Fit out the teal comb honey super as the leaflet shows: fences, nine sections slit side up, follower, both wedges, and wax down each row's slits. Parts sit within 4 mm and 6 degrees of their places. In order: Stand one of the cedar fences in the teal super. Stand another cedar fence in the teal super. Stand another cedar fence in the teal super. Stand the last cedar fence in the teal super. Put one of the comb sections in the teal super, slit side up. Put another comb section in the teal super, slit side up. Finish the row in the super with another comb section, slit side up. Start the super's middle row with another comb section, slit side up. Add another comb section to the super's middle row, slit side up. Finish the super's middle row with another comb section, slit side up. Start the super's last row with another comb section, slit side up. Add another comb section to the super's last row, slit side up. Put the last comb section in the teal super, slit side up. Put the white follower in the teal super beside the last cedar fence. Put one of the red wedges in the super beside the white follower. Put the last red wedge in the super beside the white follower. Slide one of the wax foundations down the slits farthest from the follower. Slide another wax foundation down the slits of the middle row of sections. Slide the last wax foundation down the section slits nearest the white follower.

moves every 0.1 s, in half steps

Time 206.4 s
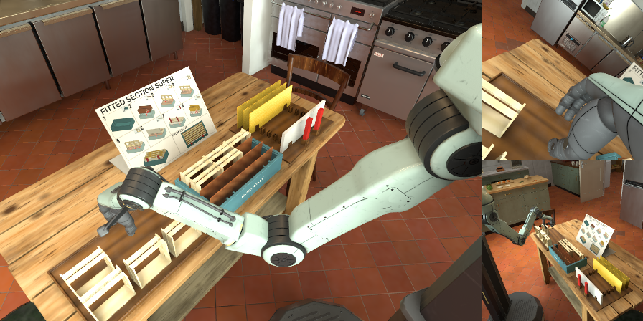C544 R421678369499600502424498565044t519525649i531588650m508588650r487549579e526659349

R432500421
R432500421
R438502428
R446506439
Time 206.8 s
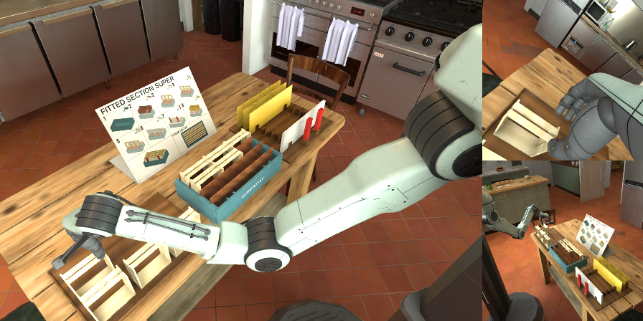C544 R407678353499600502424498565044t519525649i531588650m508588650r487549579e515651341

R462512456
R478514473
R490510488
hold
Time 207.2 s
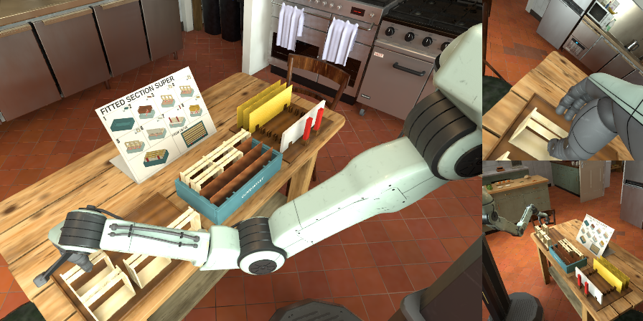C544 R402681347499600502424498565044t519525649i531588650m508588650r487549579e511647338

hold
hold
hold
hold
R502510501
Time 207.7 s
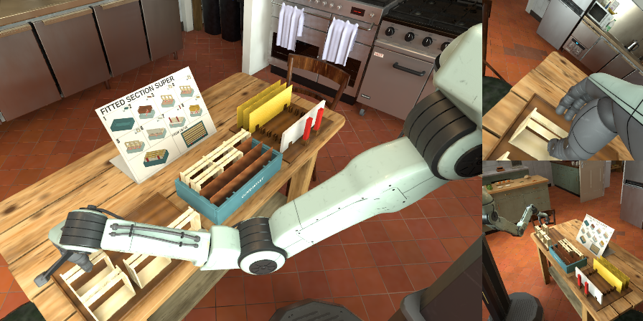C544 R402681347498600501424498565044t519525649i531588650m508588650r487549579e511647338

R502520501
R500526500
R497524501
R500518500
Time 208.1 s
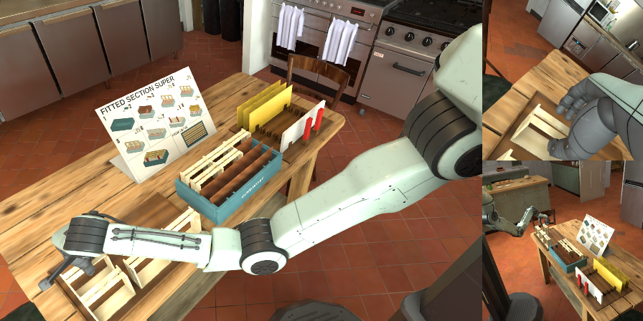C544 R402686348499600501424498565044t519525649i531588650m508588650r487549579e512648338

R502510501
hold
R500500500
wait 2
Rt500503500i500495499m500497500
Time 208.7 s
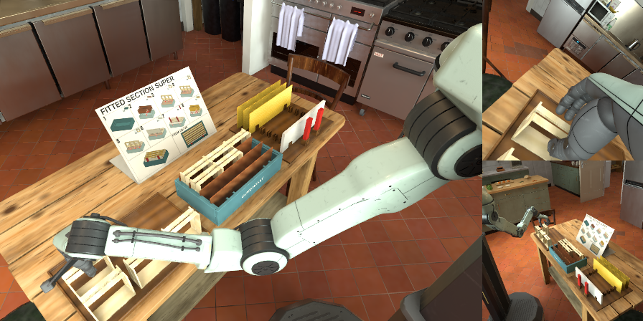C544 R402687348499600501424498565044t519525649i531588650m508588650r487549579e513648338

Rt500505500i500493499m500493500
Ri500494500m500494500
Rt500504500i500496500m500495500
Rt500504500i500496500m500495500
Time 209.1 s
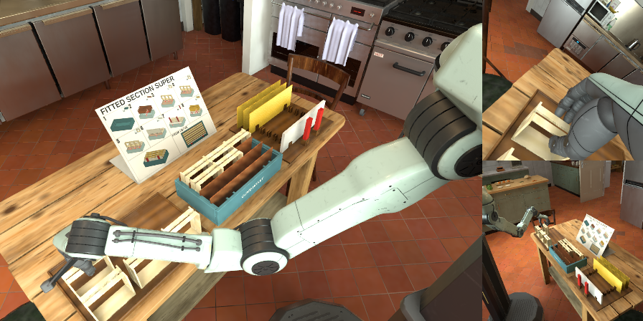C544 R402687348498600501424498565031t519530649i531581650m508581650r487549579e513648338

Rt500504500
Rt500499500i499500500m500499500
Rt500504499i499499500m500499499
Rt501506499i499498500m500498499r500500496
hold
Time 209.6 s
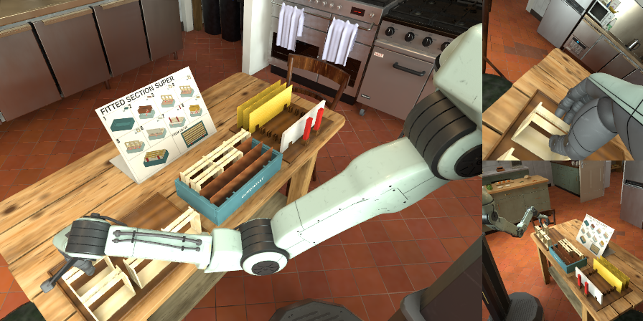C544 R402687348498600501424498565029t519531649i530580650m508579650r487549579e513648338

Rt500506499i500496499m500496499
Rt500506499r500500497
Ri500496499r500500497
Rt500507499r500500497
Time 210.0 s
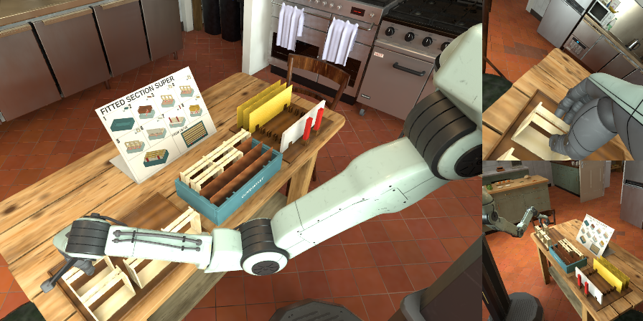C544 R402687348498600501424498565028t520531649i531579650m508579650r487549574e513648338

Rr500501497
R500492500
R500478500
R500456500r500501498
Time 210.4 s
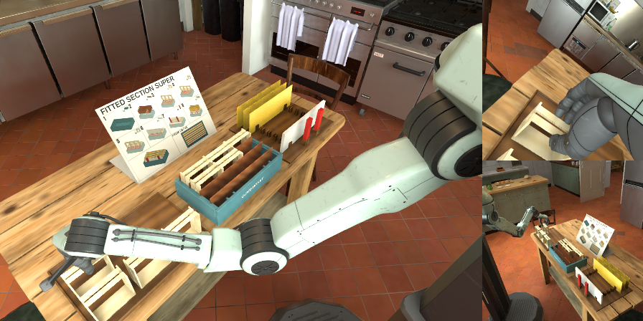C544 R402685348498600501424498565028t519532649i531579650m508579650r487550571e512648338

R500434500
R504416504
R512406513
R526412529
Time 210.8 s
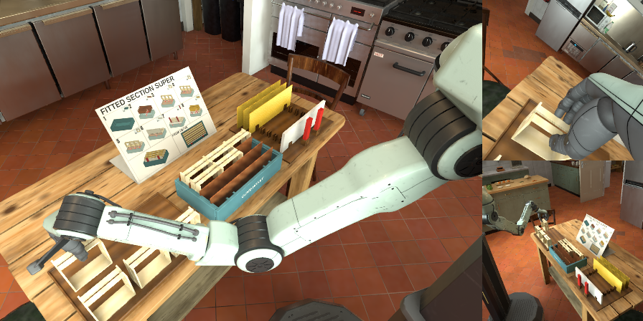C544 R403668349498600501424497565028t519532649i531579650m508579650r487551569e509645338

R545432552
R562458567
R570480578
R572494579
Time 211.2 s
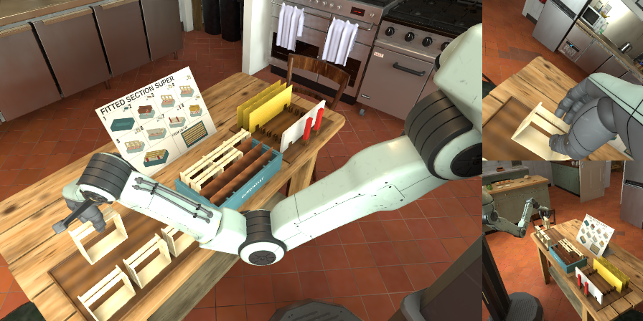C544 R415657362497600501424497565028t519532649i531579650m508579650r487551569e513649345

R572500579502500501500
R572502579
R574504580502500501500
R574502580502500501500
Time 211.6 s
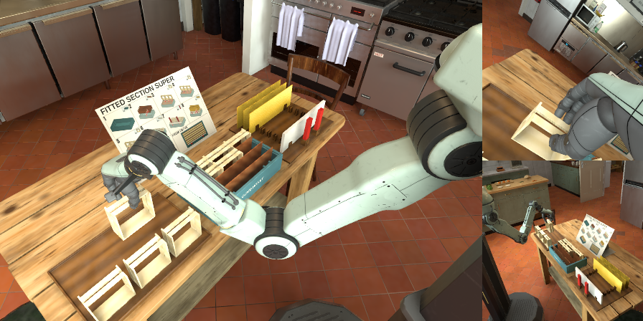C544 R431657379496600502424495565028t519532649i531579650m508579650r487551569e524657353

R574502580502500501500
R572500579504500502500
R572500579
R572502579503502499500
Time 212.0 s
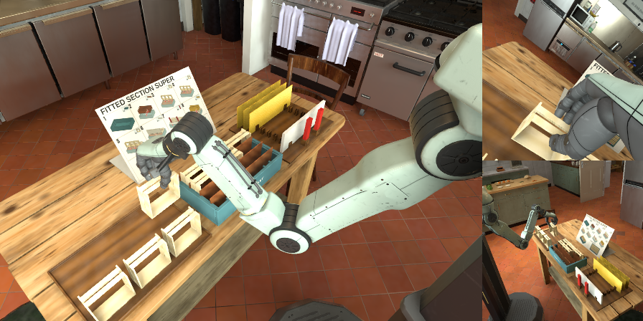C544 R447657397494600504424492564028t519532649i531579650m508579650r487551569e534663360

R572502579502502501500
R570500578504500502500
R572500579504500502500
R573500577
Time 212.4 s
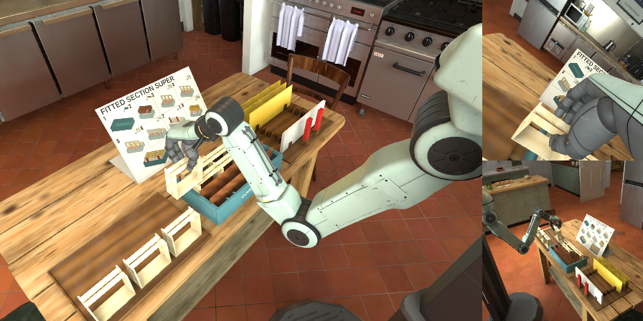C544 R462657414492599506424490564028t519532649i531579650m508579650r487551569e544666367

R573500577502502501500
R570500578504502502500
R572500579504500502500
R572500579504500502500
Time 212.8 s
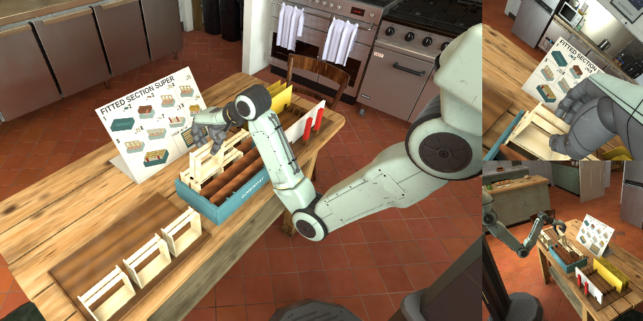C544 R476657429491599508425488565028t519532649i531579650m508579650r487551569e552668373

R572500579
R570502578501502503500t501507498
R570500578503502504500
R573500577
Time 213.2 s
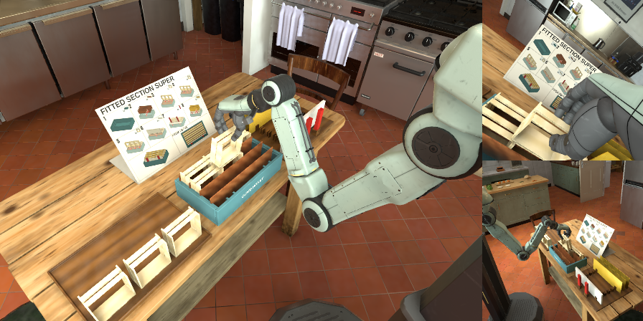C544 R494657449488599509425485565028t520532649i531579650m508579650r487551569e560668379

R573498577
R568502575503500499500
R560504566
R547508553
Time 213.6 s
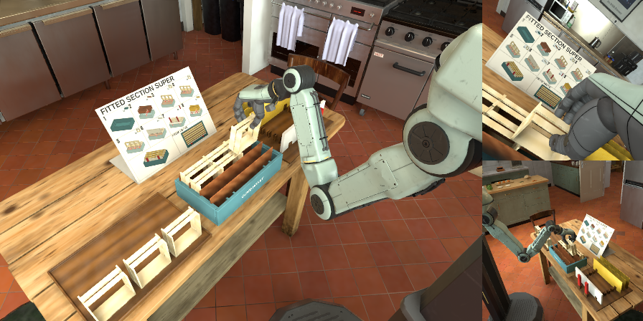C544 R509658465488599510425484564028t520532648i531579650m508579650r487551569e565666387

R530512533
R516512517
hold
R500502500
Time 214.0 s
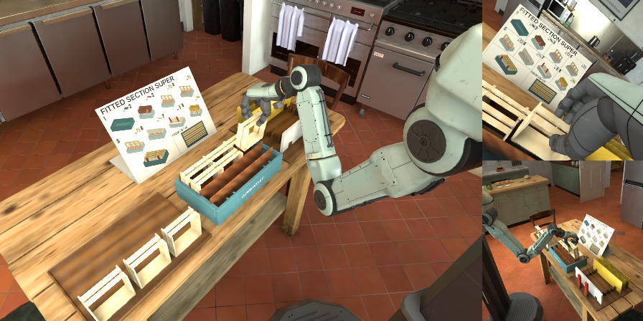C544 R513660470488599510425484564028t520532648i531579650m508579650r487551569e568665389

hold
hold
R496506498
R495514497502498501500
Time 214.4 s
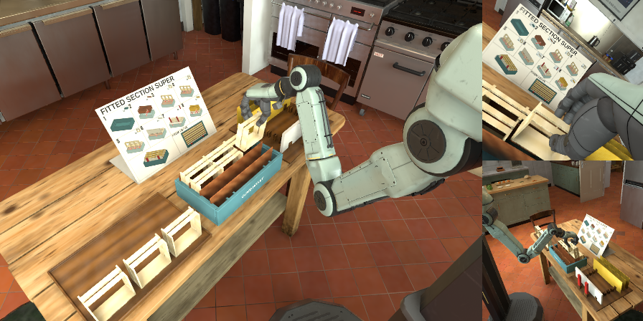C544 R513661470488599511425484564028t520532648i531579650m508579650r487551569e568666388

R494516499
R495514502
R497510501
R500508500
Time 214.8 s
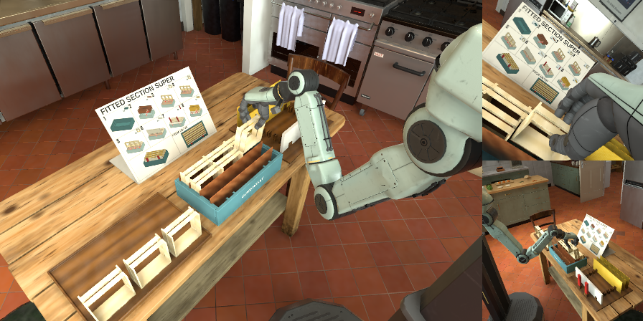C544 R512663470488599511425484564028t520532648i531579650m508579650r487551569e568667386

R504506497
R504504496
R507500495
R506500496
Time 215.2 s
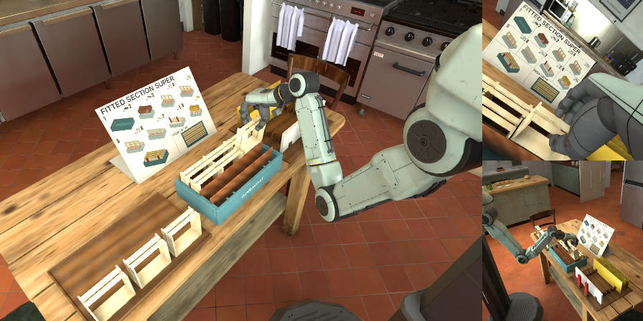C544 R513665469488599511425483564028t520532648i531579650m508579650r487551569e569667385

R500504500496500498500
R493506505492500494500
R488506510491500491500
R488508510494500490500
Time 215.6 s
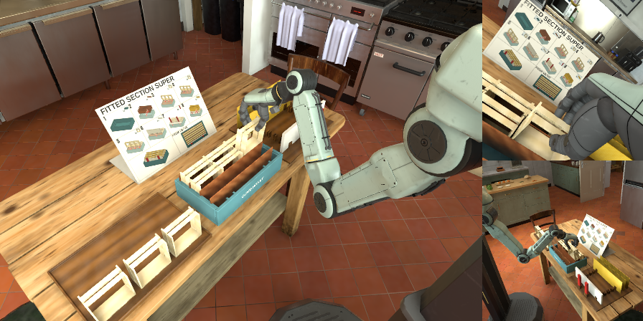C544 R512666470492599507424489564028t520532648i531579650m508579650r487551569e567666388

hold
hold
hold
hold
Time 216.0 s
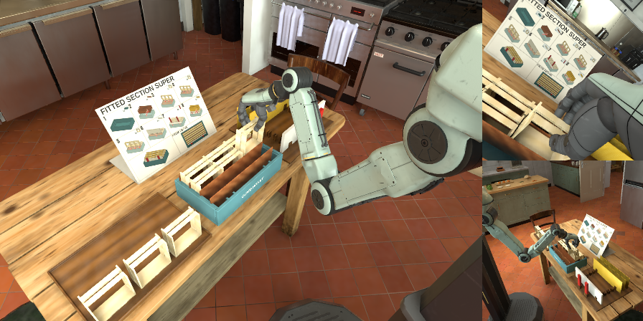C544 R511666471494600506424492564028t520532648i531579650m508579650r487551569e566665389

R494506508489500499500
R490514515481498497500
R496516516483498503500
R504514511488500505500
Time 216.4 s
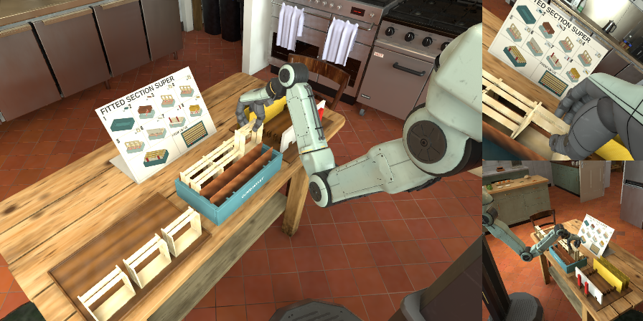C544 R510669473494600496423498564028t520532648i531579650m508579650r487551569e565662394

R504510502496502503500
R496508496504500497500
R491516491510500494500
R491524491511500492500
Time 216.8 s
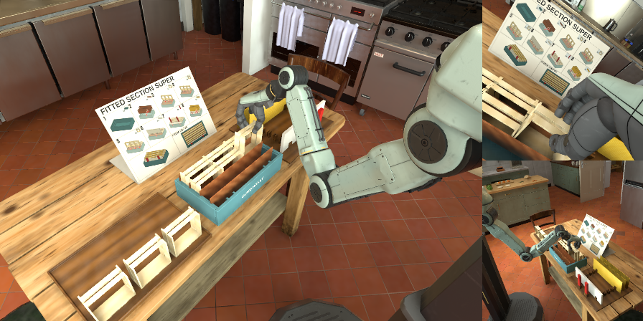C544 R510672472495600497424498564028t520532648i531579650m508579650r487551569e565663392

R496518494
hold
hold
hold
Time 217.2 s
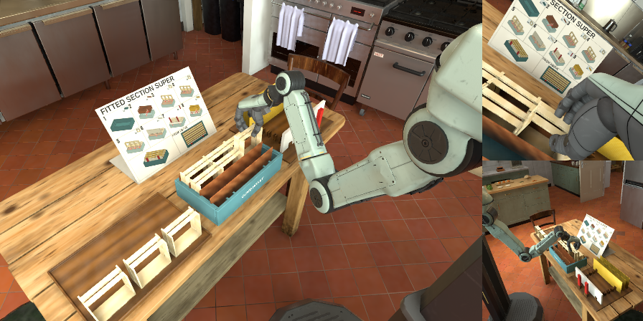C544 R509674472497600499423498564028t520532648i531579650m508579650r487551569e565664390

R500516500
R498532499502502501500
R499540497
R500538500503500499500
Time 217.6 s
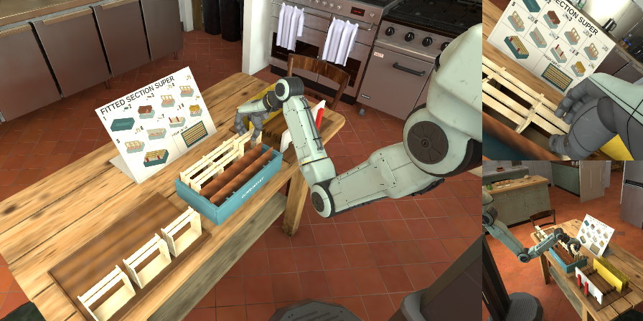C544 R509680472497600500424498565028t520532648i531579650m508579650r487551569e566666387

R500532500
R500524500
R500514500
R500506500
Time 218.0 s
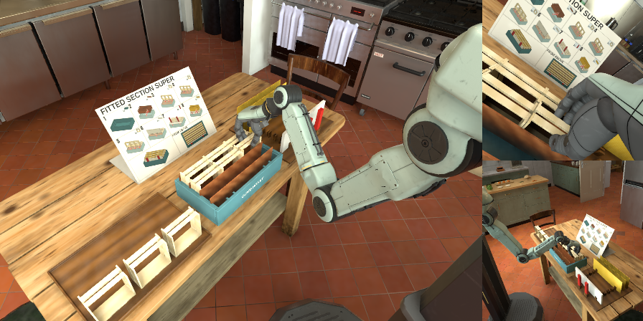C544 R509685472498600501424498565028t520532648i531579650m508579650r487551569e566667385

R500502500
hold
hold
hold
R501500498t501503500i500498500m500498500
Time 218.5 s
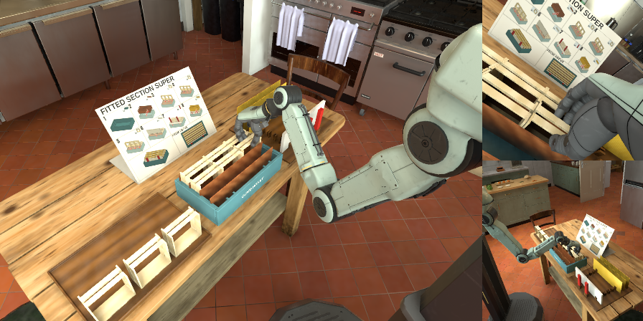C544 R509686472497600501424498565028t520532648i531579650m508579650r487551569e567667385

R504500497t499500500i500499500m500499500
Rt500499500i500501500m500501500
hold
Rt500499500i500502500m500502500
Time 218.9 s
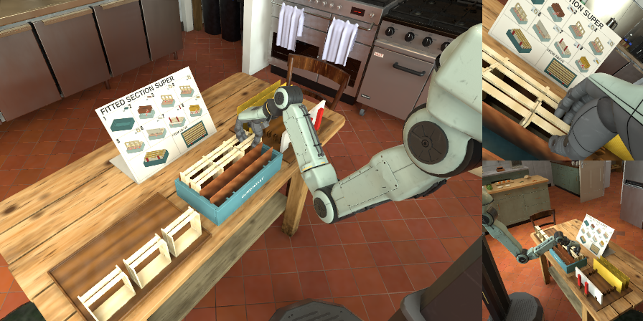C544 R509686471497600501424498565031t520530649i531580650m508580650r487551569e567667384

hold
Rt500496500i500505500m500505500r500499502
Rt500497500r500498506
Rr500498507
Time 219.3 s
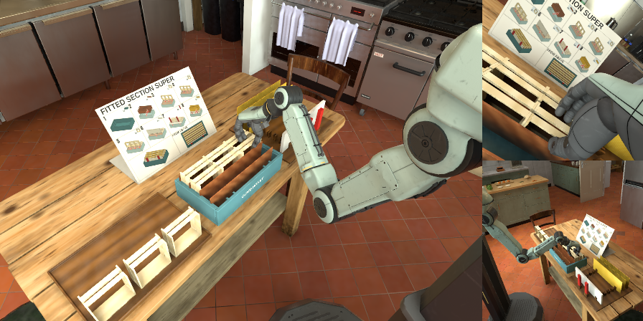C544 R509686471497600501424498565038t519527649i531584650m508584650r487549573e567667384

Rt500501500i500500499m500501500r500499506
R498490499t500498500i500503500m500504500r500500504
R499476497m500505500r500500503
R488466478t500497500m500503500
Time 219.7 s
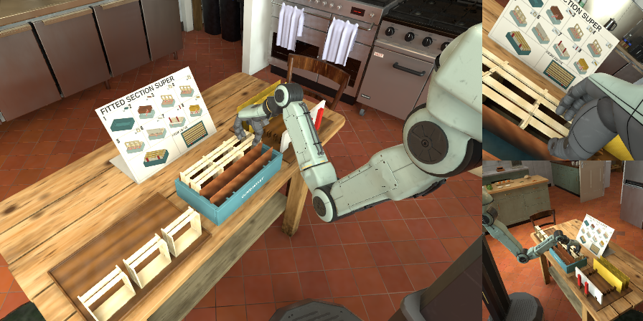C544 R509682471497600501424497565043t519526649i531587650m508588650r487549579e566667385

R474466453
R459476430r500500501
R451488415
R448496409
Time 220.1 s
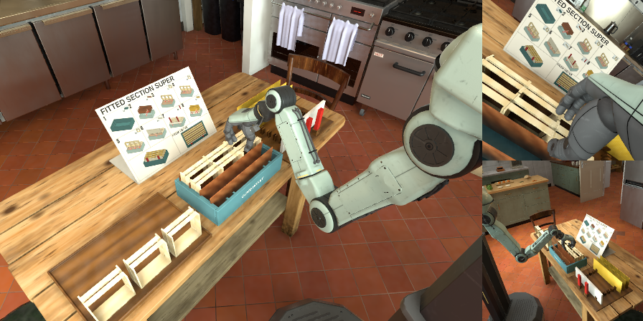C544 R501678457497600501424497565044t519524649i531587650m508588650r487549579e564669378

R448500409
R446500408
R447500406
R449500407
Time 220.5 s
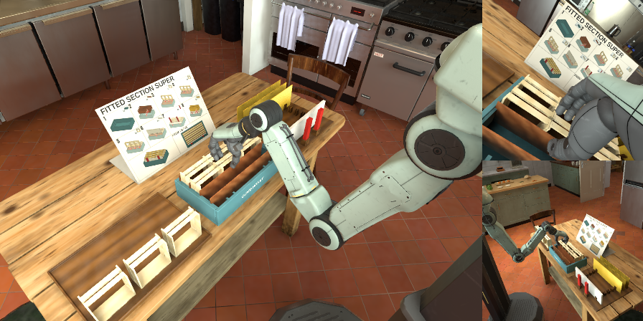C544 R488678434498600501424497565044t519524649i531587650m508588650r487549580e563672368

R448500409
R448500409
R448500409
R446500408500500500500
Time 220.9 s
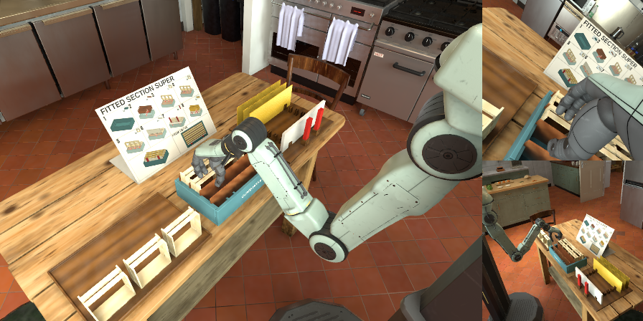C544 R477678414498600502424497565044t519524649i531587650m508588650r487549580e561673360

R446500408
R449500407
R448500409
R451502415
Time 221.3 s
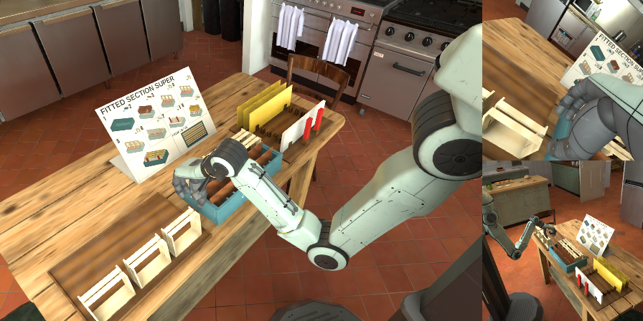C544 R465678393498600502424497565044t519524649i531587650m508588650r487549580e558673354

R457508422
R466512443
R480514465
R491512482
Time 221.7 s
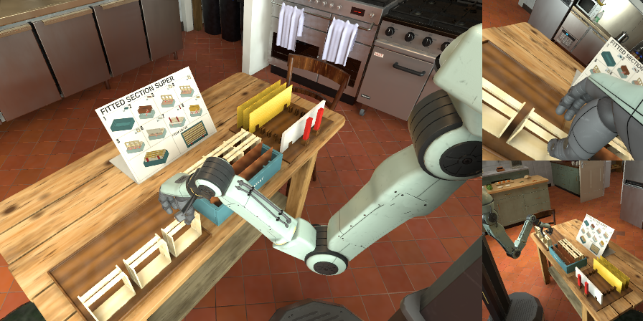C544 R459680382498600502424497565044t519524649i531587650m508588650r487549580e555673351

hold
hold
R499510502
R500522500
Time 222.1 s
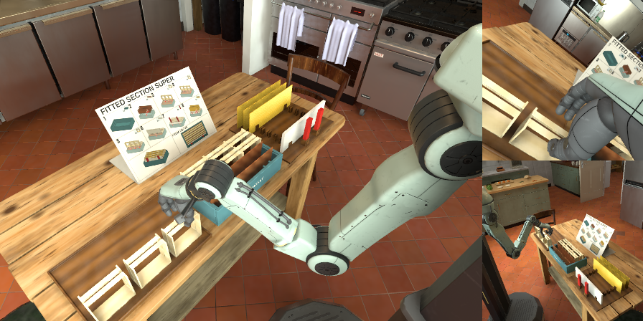C544 R459681382498600501424497565044t519524649i531587650m508588650r487549580e556673350

R502526501
R502524501
R500516500
R500510500
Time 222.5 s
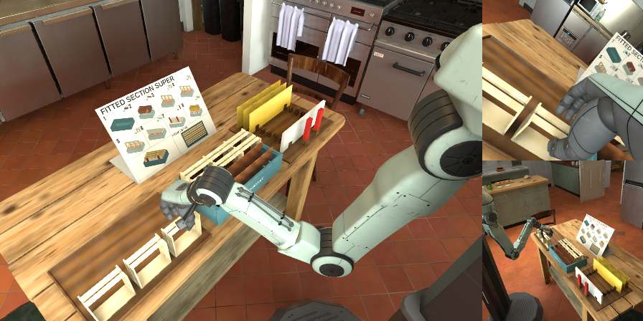C544 R459687382498600501424497565044t519524649i531587650m508588650r487549580e558674350

R500506500
R500502500
hold
hold
Rt500504500i500496500m500496500
